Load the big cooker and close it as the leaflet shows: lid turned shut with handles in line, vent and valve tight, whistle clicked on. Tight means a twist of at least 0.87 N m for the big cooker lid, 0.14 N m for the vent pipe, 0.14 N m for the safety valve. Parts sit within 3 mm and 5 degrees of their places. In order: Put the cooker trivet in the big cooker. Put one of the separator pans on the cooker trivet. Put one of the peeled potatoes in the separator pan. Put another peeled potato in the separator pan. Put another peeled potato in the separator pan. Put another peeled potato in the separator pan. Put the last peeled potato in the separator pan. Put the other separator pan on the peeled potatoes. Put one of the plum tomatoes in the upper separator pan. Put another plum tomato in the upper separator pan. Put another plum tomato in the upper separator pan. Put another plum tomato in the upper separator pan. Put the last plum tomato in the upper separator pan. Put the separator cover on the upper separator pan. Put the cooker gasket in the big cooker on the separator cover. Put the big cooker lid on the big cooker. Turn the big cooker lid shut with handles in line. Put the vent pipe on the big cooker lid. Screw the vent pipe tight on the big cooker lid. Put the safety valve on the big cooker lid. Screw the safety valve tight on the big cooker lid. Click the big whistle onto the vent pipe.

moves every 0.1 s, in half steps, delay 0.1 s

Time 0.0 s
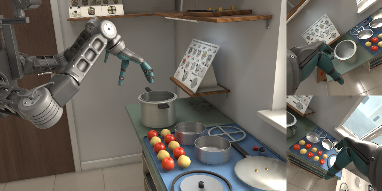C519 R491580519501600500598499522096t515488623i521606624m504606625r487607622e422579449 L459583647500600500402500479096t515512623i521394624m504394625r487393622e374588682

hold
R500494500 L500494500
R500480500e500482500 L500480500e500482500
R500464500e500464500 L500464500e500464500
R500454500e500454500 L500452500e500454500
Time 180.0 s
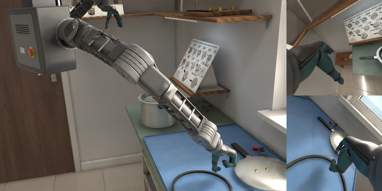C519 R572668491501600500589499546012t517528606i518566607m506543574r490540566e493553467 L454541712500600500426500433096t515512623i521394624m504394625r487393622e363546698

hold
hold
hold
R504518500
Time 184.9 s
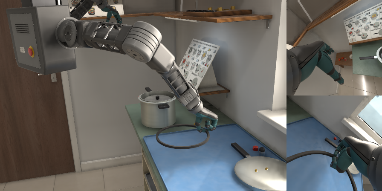C519 R563644537500600500597500525000t518536606i519555608m506544563r490542556e500539471 L454541711499600500426500433096t515512623i521394624m504394625r487393622e363546698

R477452602500514500500
R477452602500514500500
R477454601500512500500
R478458600500510500500
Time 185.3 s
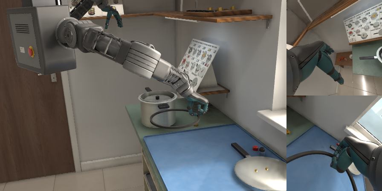C519 R558634559500600500599500515000t518536606i519555608m506544563r490542556e499557475 L453541711499600500426500433096t515512623i521394624m504394625r487393622e363546698

R479462601
R477468605
R477472605500498500500
R477478605502494499500e515554583
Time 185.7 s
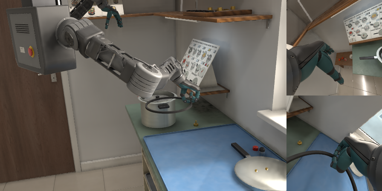C519 R553626582500600500599500513000t518536606i519555608m506544563r490542556e501575490 L453541711499600500426500433096t515512623i521394624m504394625r487393622e363546698

R477484605501488497500e515542583
R475488606501484497500e511536584
R474492609502480499500
R475498611502476499500
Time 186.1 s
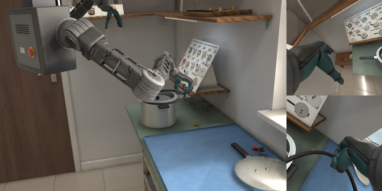C519 R548623605501600501597498524000t518536606i519555608m506544563r490542556e503583509 L453541712499600500426500432096t515512623i521394624m504394625r487393622e363547698

R477500610501474497500
R474500609502474496500
R474498609503474498500
R474498609502474499500
